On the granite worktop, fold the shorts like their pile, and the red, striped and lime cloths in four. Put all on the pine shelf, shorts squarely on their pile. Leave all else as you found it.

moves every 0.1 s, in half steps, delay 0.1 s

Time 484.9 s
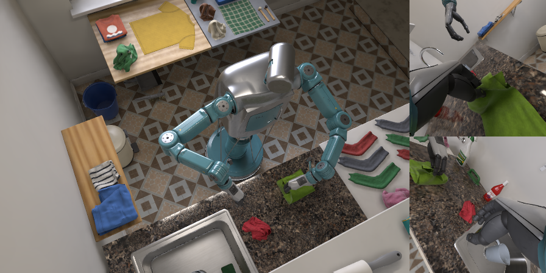C566 R546858328501600500573500431036t515521625i521572625m504573625e471831383 L620884346476597489587526541000t516462625i521447626m504450627e684847422

L554496526491500521500e545534551
L554504526490500523500e539540553
L552512526488500525500i497533480e531546552
L551522523488500527500
L549530523488500527500
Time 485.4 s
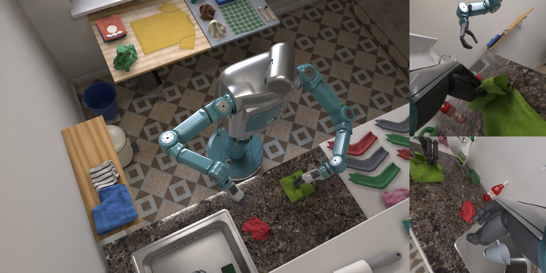C566 R546858328501600500573500431036t515521625i521572625m504573625e471831383 L633885352457588480579548537000t516461625i521447626m504450627e693858436

L545536521488500525500
L541538519488500525500
L541542519490500523500
L539544519491500521500
L529534516493500516500
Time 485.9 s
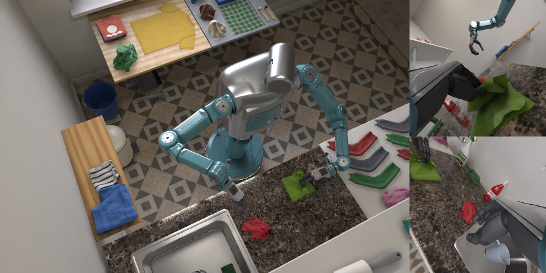C566 R546858328501600500573500431036t515521625i521572625m504573625e471831383 L643894357439574472567567532000t516461625i521447626m504451627e692870445

L513518509495500508500
hold
hold
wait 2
L502508500500502502500
L506514500498502504500
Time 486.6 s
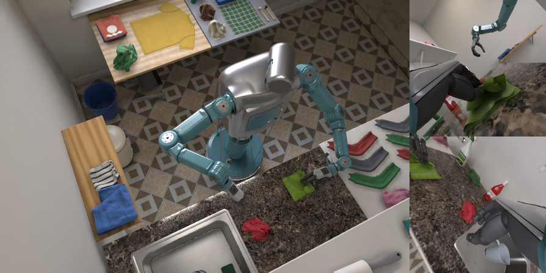C566 R546858328500600500573500431036t515521625i521572625m504573625e471831383 L645896358436571470564570530000t516461625i521447626m504451627e691872446

L508518503498500506500
L508518503498500506500
hold
hold
L500500500
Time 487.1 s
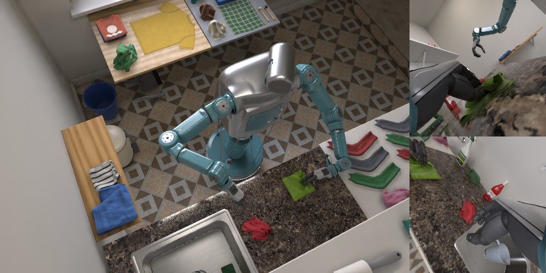C566 R546858328500600500573500431036t515521625i521572625m504573625e471831383 L646900358433568470562573529000t516461625i521447626m504451627e688874446

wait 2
L500498502t505457474i497529483m502516490
L502496502500498498500t502479489i499511493m501501495
L504492502t499507499i500489499m500484499
L506492502t499518500i500482500m500479499
L508492503t499522501i500480500m500480500
L508492505t500514501i500489500m500490500e510490503
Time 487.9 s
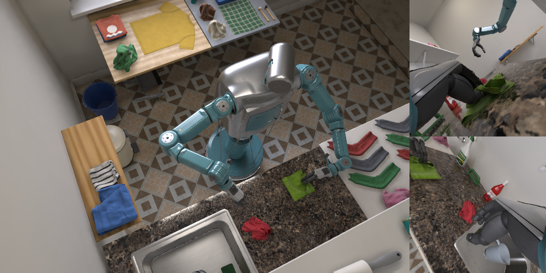C566 R546858328500600500573500431036t515521625i521572625m504573625e471831383 L647899359434569469562573529013t516466624i521438625m504437625e690874447

L514494507t500504500i500497500m500497500
L519496509m500501500
L523498512
L525498512i500501500
L525496512502500496500
